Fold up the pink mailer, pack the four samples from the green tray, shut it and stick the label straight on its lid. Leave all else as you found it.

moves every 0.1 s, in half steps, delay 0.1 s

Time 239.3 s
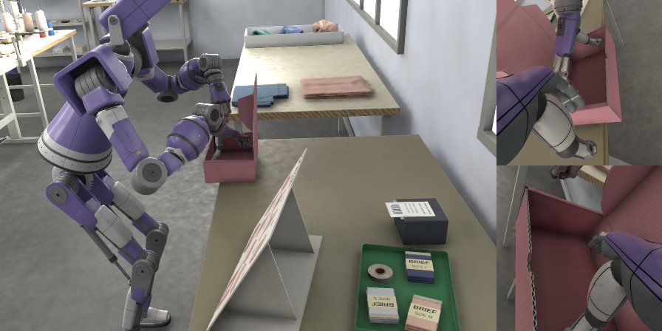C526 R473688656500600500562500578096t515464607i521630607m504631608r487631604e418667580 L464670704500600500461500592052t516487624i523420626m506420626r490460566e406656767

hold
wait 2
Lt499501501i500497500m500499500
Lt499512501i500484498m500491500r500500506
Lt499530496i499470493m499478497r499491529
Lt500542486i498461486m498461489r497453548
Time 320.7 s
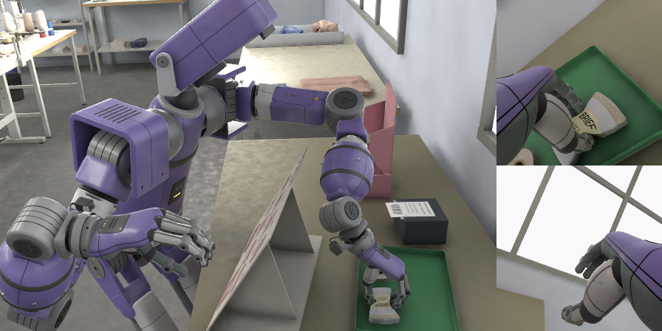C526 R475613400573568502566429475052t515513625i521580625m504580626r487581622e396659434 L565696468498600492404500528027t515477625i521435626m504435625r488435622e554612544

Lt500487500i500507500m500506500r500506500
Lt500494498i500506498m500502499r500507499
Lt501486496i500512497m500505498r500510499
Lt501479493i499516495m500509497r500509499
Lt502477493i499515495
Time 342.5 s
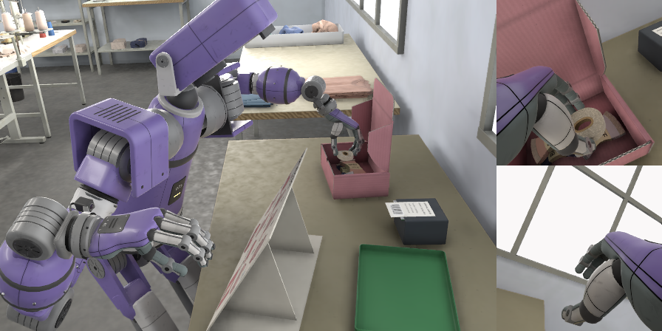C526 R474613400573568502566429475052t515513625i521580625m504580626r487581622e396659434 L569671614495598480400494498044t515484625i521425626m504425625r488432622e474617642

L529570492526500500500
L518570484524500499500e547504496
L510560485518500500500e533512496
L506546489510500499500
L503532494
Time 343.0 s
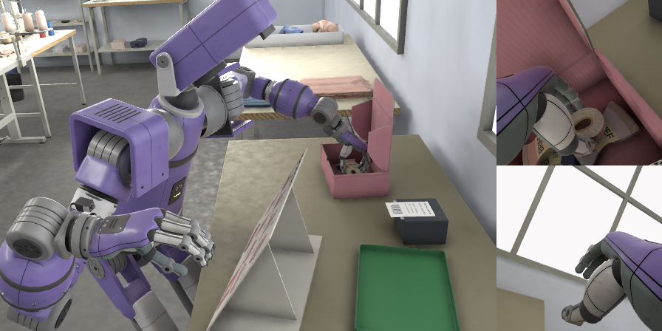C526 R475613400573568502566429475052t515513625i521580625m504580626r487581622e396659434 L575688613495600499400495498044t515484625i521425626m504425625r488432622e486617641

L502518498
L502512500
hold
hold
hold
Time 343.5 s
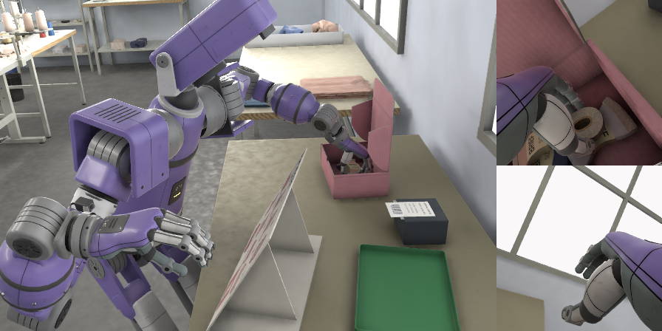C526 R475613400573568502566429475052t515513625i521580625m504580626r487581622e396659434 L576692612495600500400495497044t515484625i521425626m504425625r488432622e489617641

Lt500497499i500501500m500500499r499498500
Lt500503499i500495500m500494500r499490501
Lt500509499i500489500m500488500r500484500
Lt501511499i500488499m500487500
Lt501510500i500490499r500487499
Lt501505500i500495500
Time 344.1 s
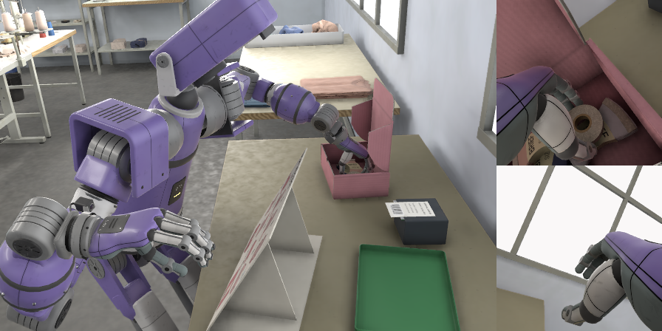C526 R475613400573568502566429475052t515513625i521580625m504580626r487581622e396659434 L576692612495600500400495497061t515491624i521415626m504415625r488418622e489617641

Lt500501500i500499500m500499500
hold
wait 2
L502498500
L502492500
L502484502
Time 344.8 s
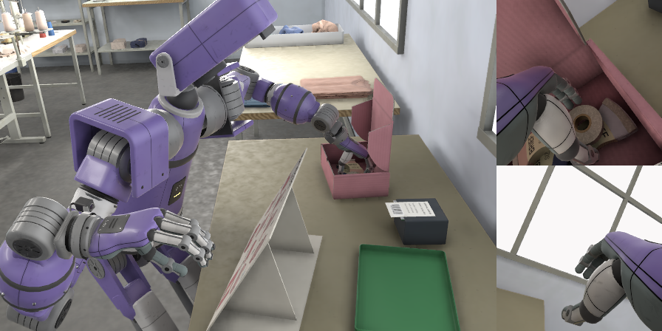C526 R474613400573568502566429475052t515513625i521580625m504580626r487581622e396659434 L576691612495600499400495497070t515496624i521411625m504411625r487410622e489617641

L503474504
L501462508496500499500
L494450511490500501500e475498503
L482442514482500500500e455500504
L466436510476498499500e443500502
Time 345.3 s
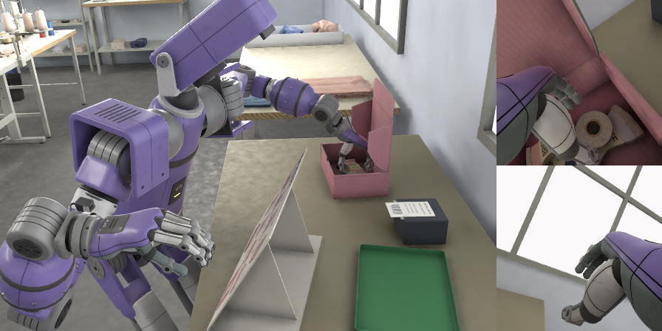C526 R475613400573568502566429475052t515513625i521580625m504580626r487581622e396659434 L576683614495600496400495498070t515496624i521411625m504411625r487410622e486616642

L454440496474500500500e437500502
L451448475473502502500e444504498
L452460449475504503500e456504498
L462470426477506503500e472504498
L468480409479506505500e492504499
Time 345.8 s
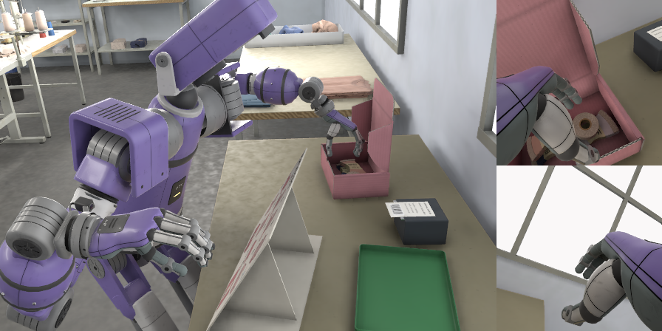C526 R474613400573568502566429475052t515513625i521580625m504580626r487581622e396659434 L565668609495596474400494500070t515496624i521411625m504411625r487410622e471616641

L477482402483508504500e512504500
L485486399488510502500e526504501
L492488394490512503500e546500502
L498488393494512501500e562494502
L506490394498512500500e581492499
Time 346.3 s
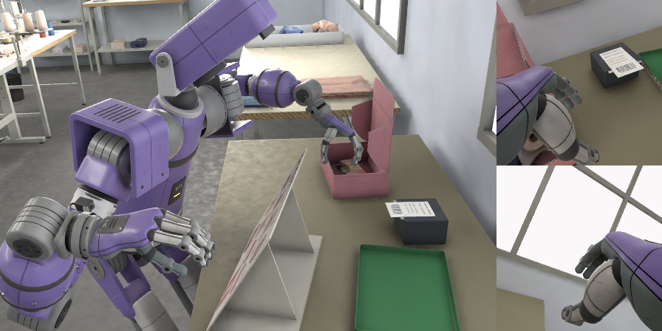C526 R474613400573568502566429475052t515513625i521580625m504580626r487581622e396659434 L559664582489592462401492509070t515496624i521411625m504411625r487410622e475617642

L510492392500512500500e596494493
L511490390500514500500
L512490393500514498500
L511492390502514498500
L511492390502512498500
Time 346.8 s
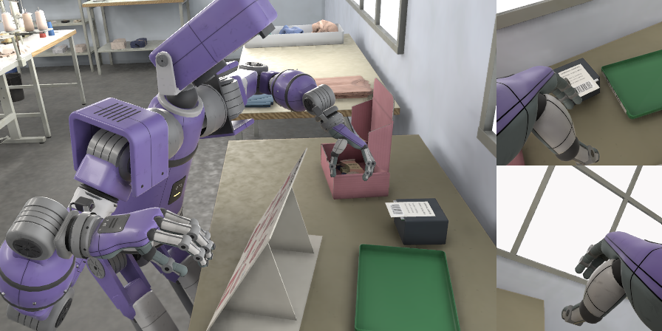C526 R475613400573568502566429475052t515513625i521580625m504580626r487581622e396659434 L561661554485592463402492520070t515496624i521411625m504411625r487410622e501613639

L512492393500512498500
L511492401500512498500
L508492408500512498500
L507494430500508500500
L504496452500506500500
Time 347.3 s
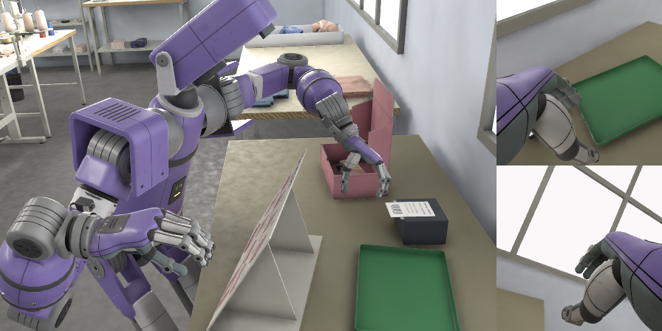C526 R475613400573568502566429475052t515513625i521580625m504580626r487581622e396659434 L564659526482593467405493531070t515496624i521411625m504411625r487410622e530606623

L501498474
L501498490
hold
hold
hold
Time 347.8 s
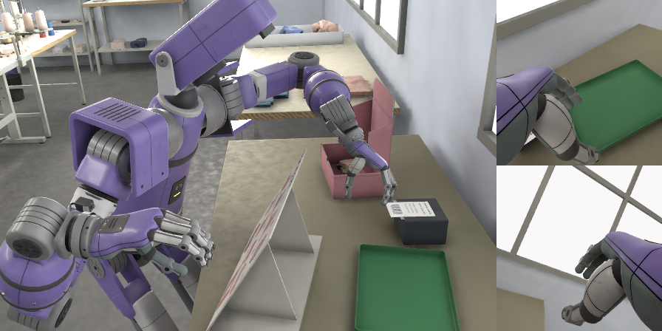C526 R474613400573568502566429475052t515513625i521580625m504580626r487581622e396659434 L564658520481593467406493534070t515496624i521411625m504411625r487410622e536604618

B498502504
B493507515
B487513531
B480520546
B475525558
B471529565
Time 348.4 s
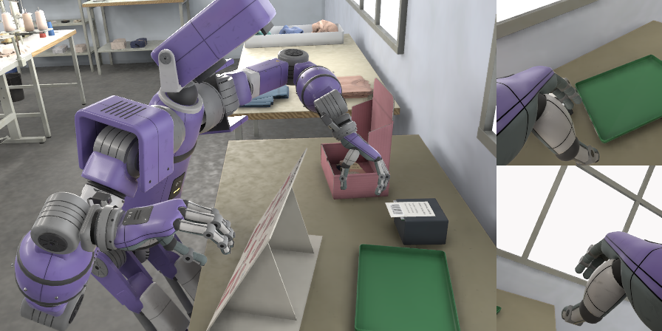C526 R484613410573568508568429481052t515513625i521580625m504580626r487581622e402659438 L563659537484593466404493526070t515496624i521411625m504411625r487410622e526604633

B469530570
B469530571
B471528566
B475525558
B480520547
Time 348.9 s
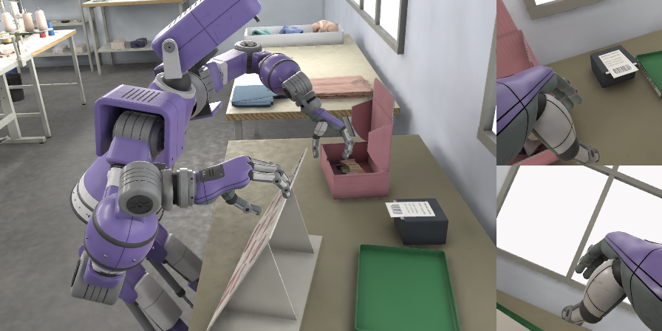C526 R505613447569568526571429498052t515513625i521580625m504580626r487581622e420659452 L551658589493592463400493501070t515496624i521411625m504411625r487410622e491604672

B486514532
B493506515
B499503504
B502505501
B504510503
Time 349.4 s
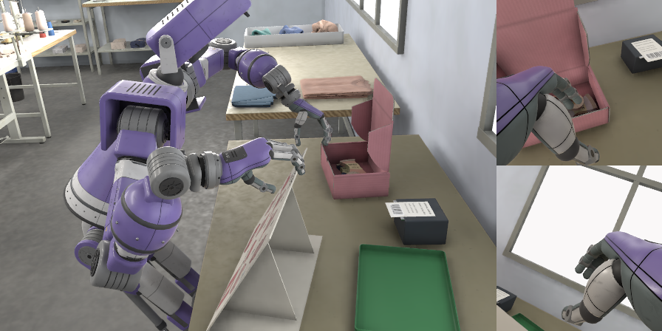C526 R511613462566568532571429506052t515513625i521580625m504580626r487581622e426659460 L542658609497593462401493491070t515496624i521411625m504411625r487410622e474604686

B505516505
B506522507
B507527508
B508530510
B509533511
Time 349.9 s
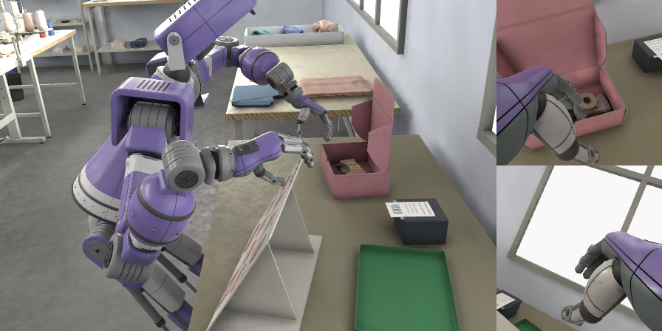C526 R517613472565568534570429507052t515513625i521580625m504580626r487581622e431659469 L545658620498593462401493489070t515496624i521411625m504411625r487410622e475604695

B509535511
B510537511
B510538512
B510537512
B510537512
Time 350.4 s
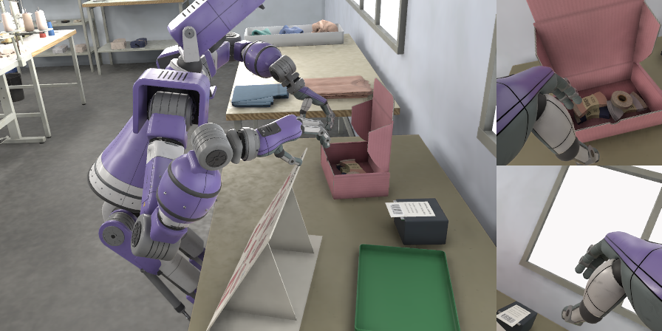C526 R527613495563568536570429510052t515513625i521580625m504580626r487581622e442659487 L549658643499593462401493485070t515496624i521411625m504411625r487410622e476604716

B510535511
B509533511
B508529510
B507526508
B507522507
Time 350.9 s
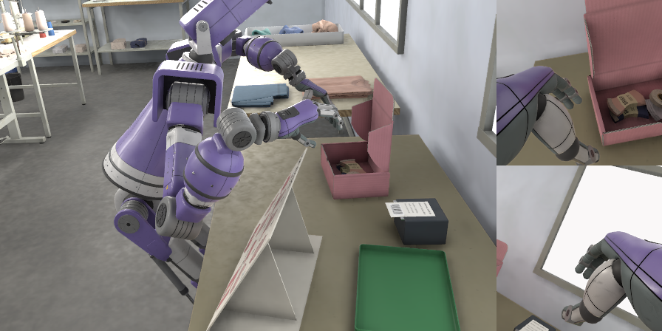C526 R537613518562568539570429513052t515513625i521580625m504580626r487581622e452659506 L552659667501593462402493481070t515496624i521411625m504411625r487410622e477604736

B505518506
B504512504
B502507502
hold
hold
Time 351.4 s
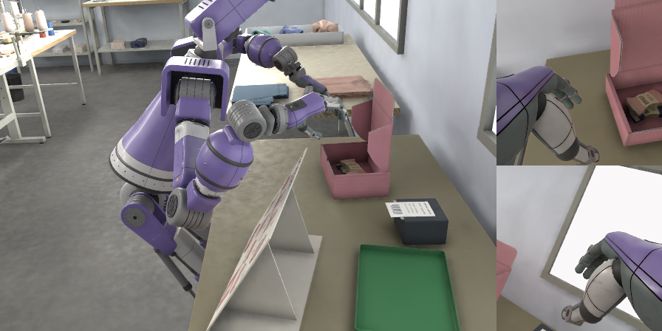C526 R541613528561568540569429514052t515513625i521580625m504580626r487581622e456659515 L554658677502593462403493479070t515496624i521411625m504411625r487410622e477604745

hold
hold
hold
hold
hold
Re502500500 Le498516500
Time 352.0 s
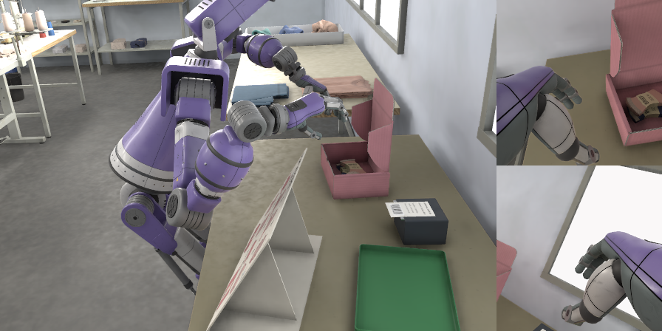C526 R541613528561568540569429514052t515513625i521580625m504580626r487581622e456659515 L554658677502593462403493479070t515496624i521411625m504411625r487410622e477604745

Le496522501
Le496522501
Le498520500
Le498526498
hold
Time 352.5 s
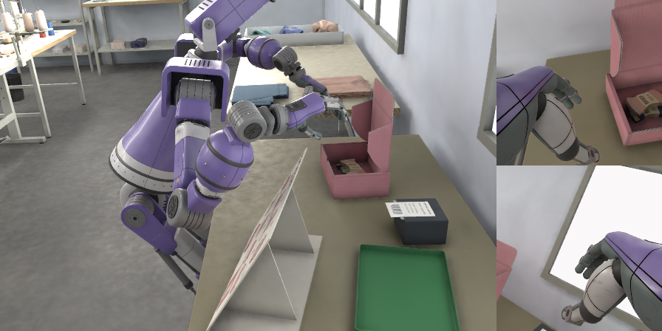C526 R541613528561568540569429514052t515513625i521580625m504580626r487581622e457659515 L554658677501593462403493479070t515496624i521411625m504411625r487410622e476609745

Le498518500
Le498524500
Le498530498
Le499530496
Le499530496
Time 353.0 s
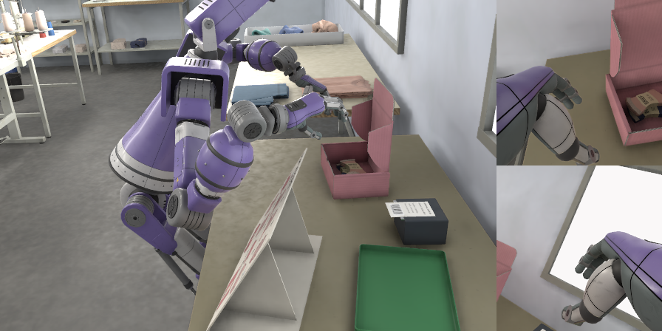C526 R541613528561568540569429514052t515513625i521580625m504580626r487581622e457659515 L554658677501593462402493479070t515496624i521411625m504411625r487410622e476615745

Le499530496
Le499534494
Le499540492
Le500548488
Le500556484
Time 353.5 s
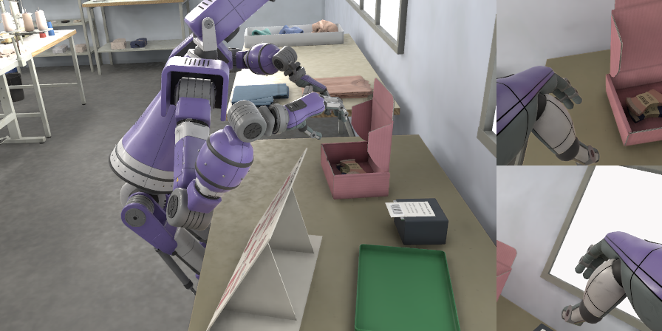C526 R541613528561568540569429514052t515513625i521580625m504580626r487581622e457659515 L554658677501593462403493479070t515496624i521411625m504411625r487410622e475624743

Le503562478
Le504570472
Le507578463
Le508580455
Le511582445
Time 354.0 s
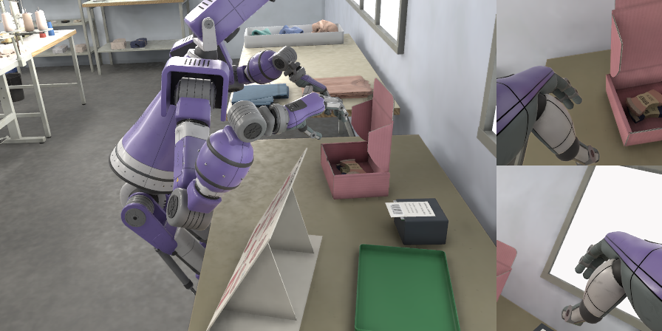C526 R541613528561568540569429514052t515513625i521580625m504580626r487581622e457659515 L554658677502592462403493479070t515496624i521411625m504411625r487410622e476641737

Le514578437
Le519574432
Le522570426
Le516546444
hold
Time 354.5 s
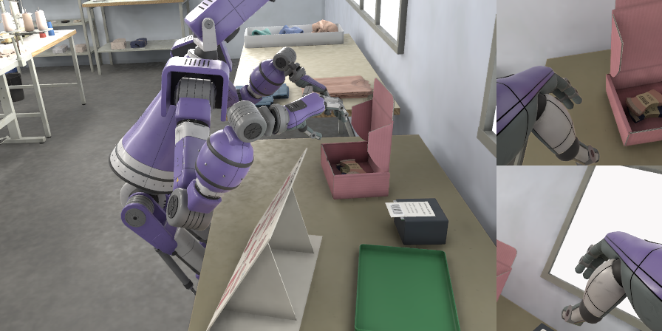C526 R541613528561568540569429514052t515513625i521580625m504580626r487581622e457659515 L554658677501592462402493479070t515496624i521411625m504411625r487410622e480662720

hold
hold
hold
R505500511t500498500i500502501m500502500r500502500 L508502499500502502500t500501500i500499500m500499500r500499500
R511502524500500502500t500492500i500508501m500508500r500508500 L518508500497506504500t500507500i500493500m500493500r500493500
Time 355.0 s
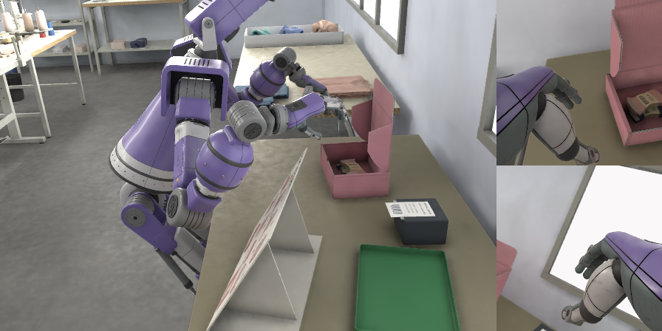C526 R541613528561568540569429514052t515513625i521581625m504580626r487581622e457659515 L554658677501593462402493479070t515496624i521411625m504411625r487410622e481664717

R520502543499500506500t500487500i500513500m500513500r500513500 L532514500495514505500t500512500i500487500m500488500r500489500
R526502560499500508500t500483500i500516500m500517500r500516500 L544518500493518507500t500514499i500486499m500485500r500488500
R534504577499500508500t500482499i500516499m500518500r500517500 L557524498490522511500t500510499i500491499
R539506588499500508500t500482496i500517496m500518497r500517497 L565528499488526511500i500496499r500493500
R540504592497500508500t500483493i500516492m500516494r500517494 L569530497488526511500
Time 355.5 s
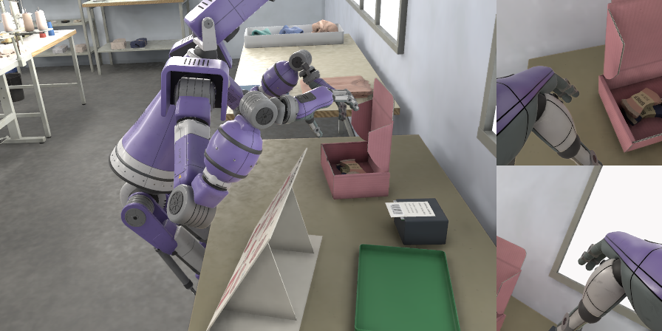C526 R548614543557572540574434515095t515492624i521602625m504602626r487602622e458656512 L564663676488590457401484495096t515511623i521395624m504395625r487397622e487662715

R540504594497500510500t502484491i500517490m500516491r500516491 L569528495490524511500
R540504592499498510500t499484489i500515489m500518487r500515490 L570526489493520509500
R542504592501498510500t499486489i500514489m500512491r500515489e563426466 L571524481493516507500
R539504586499500508500t499490491i500510491m500511491r500510492e568428477 L561522470496510503500
R534504577499500506500i500507495r500506494e575446496 L547518462
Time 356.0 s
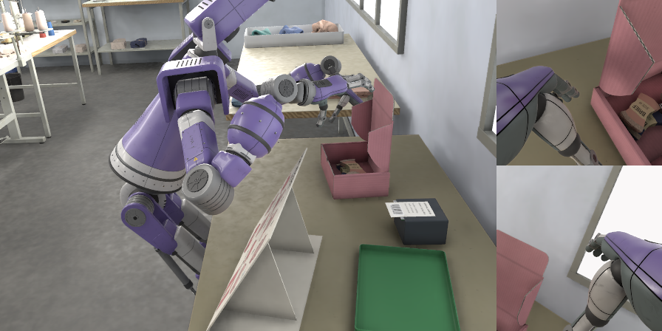C526 R558616567549578538579442517096t515468610i521625610m504626612r487627608e471640503 L582670673471584454404476516096t515512623i521397625m504394625r487393622e504655708

R533502573499500506500e589478516 L536516454500502498500
R533504569501500508500t500499499 L525518451
R527502556499500506500 L514514455
R517500541 L503512466
R509500523500500502500 L499506480
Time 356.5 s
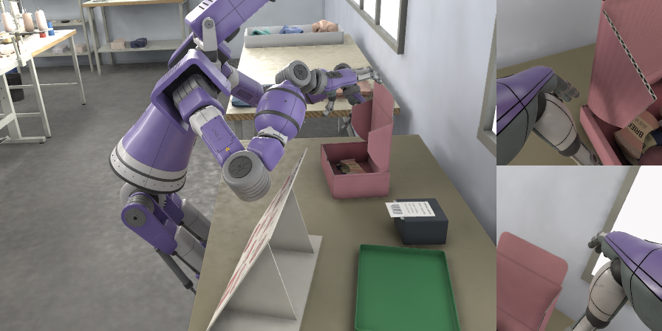C526 R566617585545581537583447517096t515464606i521630607m504631608r487630604e493635508 L589674662471584455405476518096t515512623i521397625m504394625r487393622e511654700

L499502492
L500500498
hold
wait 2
R498500500
R496498499
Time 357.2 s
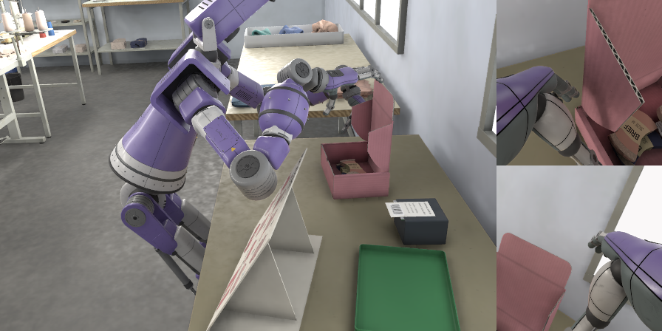C526 R567617586544582537583447517096t515464606i521630607m504631608r487630604e497636510 L589675660471584454404476517096t515512623i521397625m504394625r487393622e511655698

hold
hold
hold
Re492482487
Re482454469
Re479438465
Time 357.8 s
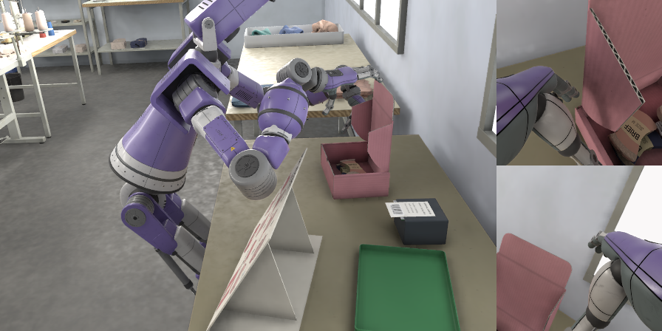C526 R566617586544582537583447517096t515464606i521630607m504631608r487630604e496634509 L589675660471584454404476517096t515512623i521397625m504394625r487393622e511655698

Re478436469
Re481440475
Re483444479
Re484450484
Re487458488
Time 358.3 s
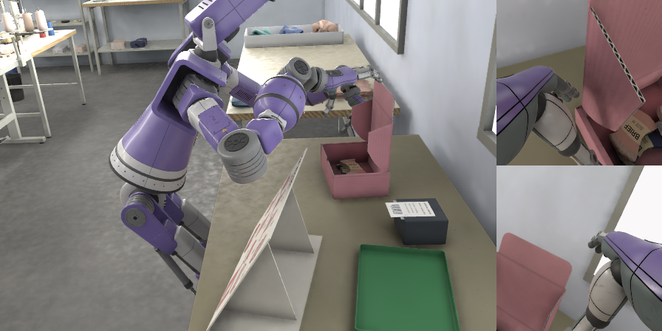C526 R566617586544582537583447517096t515464606i521630607m504631608r487630604e491618502 L589675660471584454404476517096t515512623i521397625m504394625r487393622e511655698

Re489464490
Re489462492
Re491464495
Re493472495
Re494476497
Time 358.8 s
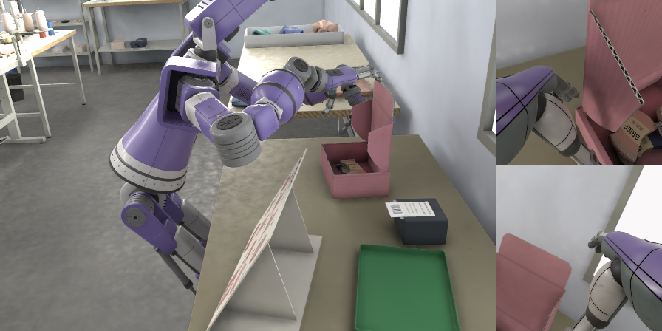C526 R566616586544582537583447517096t515464606i521630607m504631608r487630604e488608500 L589675660471584454404477517096t515512623i521397625m504394625r487393622e511654698

Re494474497
Re492470499 Le498498500
Re490472497
Re492474499 Le500500498
R500502500500500500500e494474501
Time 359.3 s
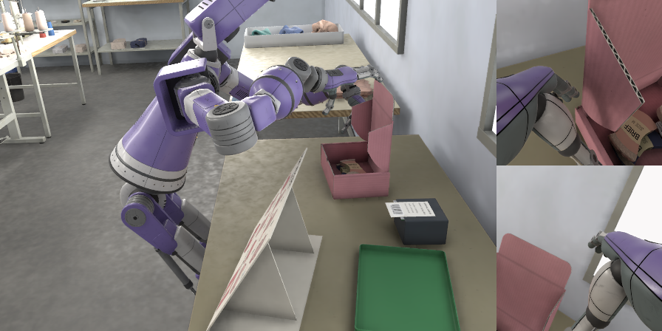C526 R566616586544582537583447517096t515464606i521630607m504631608r487630604e486601499 L589675660471584454404476517096t515512623i521397625m504394625r487393622e511655698

Re494474501
Re494474501
R500500500e494468503
Re494468503
hold
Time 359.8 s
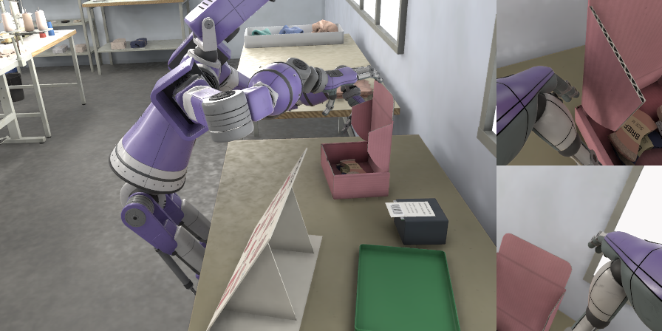C526 R566617586544582537583447517096t515464606i521630607m504631608r487630604e485594500 L589675660471584454404476517096t515512623i521397625m504394625r487393622e511655698

hold
hold
hold
R510496503
R523494509498502500500
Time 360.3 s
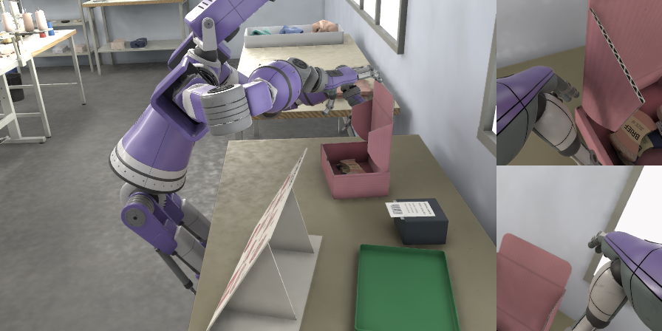C526 R566617586544582537583447517096t515464606i521630607m504631608r487630604e484591500 L589675660471584454404476517096t515512623i521397625m504394625r487393622e511655698

R544488516e542486520
R562484522498504500500e557486528
R577480527496506499500
R585476532496508497500
R590476534496508497500
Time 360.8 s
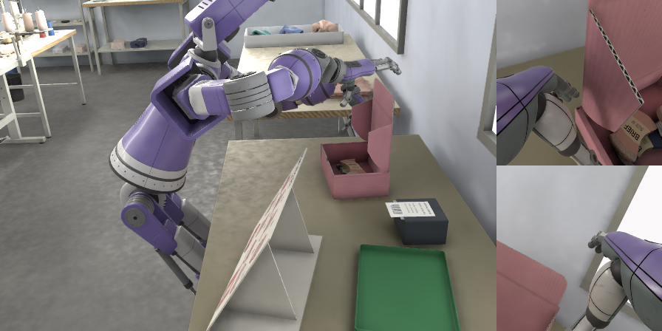C526 R582612592545583534584448516096t515464606i521630607m504631608r487630604e496587506 L589675660471584455404476517096t515512623i521397625m504394625r487393622e511655698

R592474535496506497500
R588476538496506497500e560470565
R583480545496506499500e559470573
R571486556496506499500e556478576
R561492569e552482580
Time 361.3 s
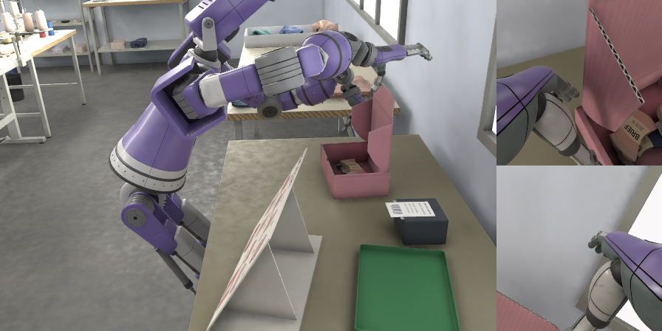C526 R605607602547584528584448513096t515464606i521630607m504631608r487630604e514579523 L589675660471584455404476517096t515512623i521397625m504394625r487393622e511655698

R552500580496504499500
R545504589
R540506594496504499500
R538506594e537500600
R533506583498502502500
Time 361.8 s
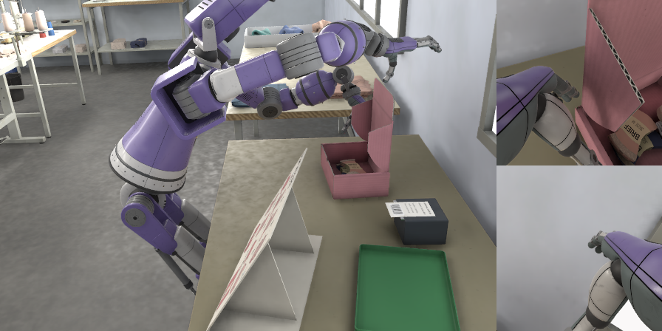C526 R618607625547585524585449512096t515464606i521630607m504631608r487630604e527577547 L589675660471584455404476517096t515512623i521397625m504394625r487393622e511655698

R529506569
R521504551498500500500
R514500534
R506500515
hold
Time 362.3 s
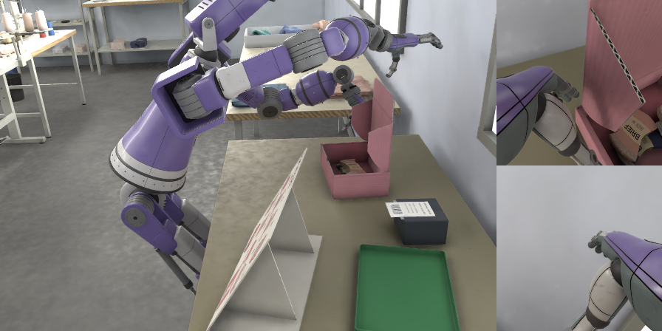C526 R624608639547586523586450512096t515464606i521630607m504631608r487630604e532578566 L589675660471584455404476517096t515512623i521397625m504394625r487393622e511655698

R500500498500502500500
hold
hold
R500504500 L499504496
R500510500 L497508492
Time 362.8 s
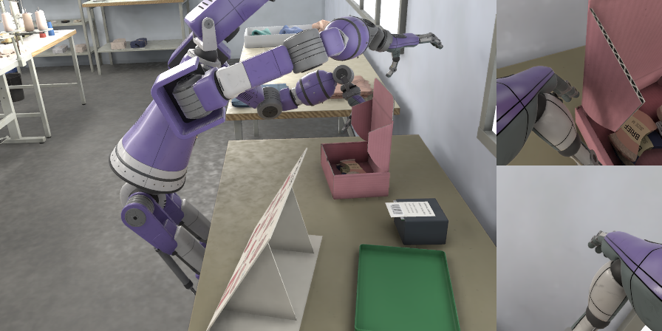C526 R624608639547586522586450512096t515464606i521630607m504631608r487630604e533578566 L589675660471584454404476517096t515512623i521397625m504394625r487393622e511655698

R500520498500500502500 L494512485
R496526497499500504500 L493516479
R488532498 L491522479500502500500
R476534497499502504500e498500486 L490526483
R456530496e495492477 L493524489
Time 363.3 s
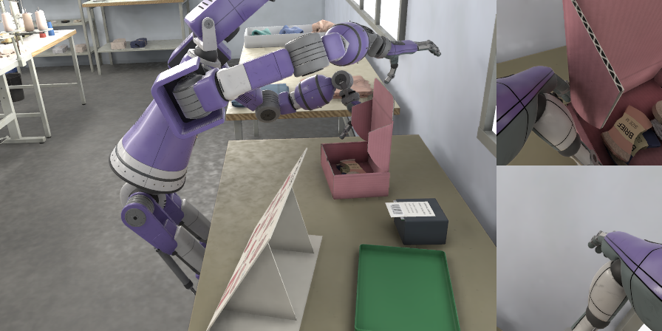C526 R622615639545586522587452512096t515464606i521630607m504631608r487630604e533580565 L587679655470584455405476518096t515512623i521397625m504394625r487393622e510657697

R436520499e490488466 L497520494
R415520499e489490460 L496514497
R404522497e487488460 L498512498
R397530498e489492464
R401540499e494500473 L498508500t497495501
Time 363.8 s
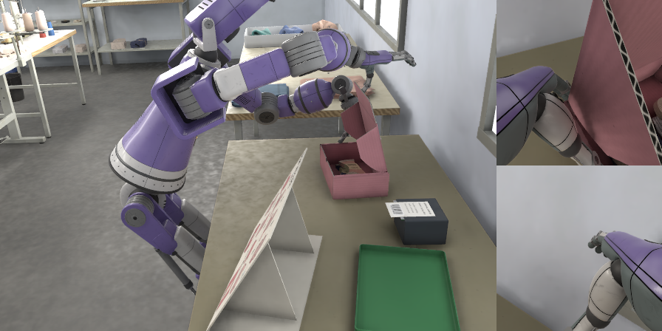C526 R601621638545587522587452511096t514465607i521630607m504631608r487630604e531578556 L587683654470584455405476518096t518516622i521397625m504394625r487393622e509659696

R403550499t501498499e498506484 Lt496494502
R411560498e503514490 Lt496493502
R417572499e510526501 Lt495493502
R423578500e515536510 Lt494492502
R433586501t500498499e518542515 Lt494491502
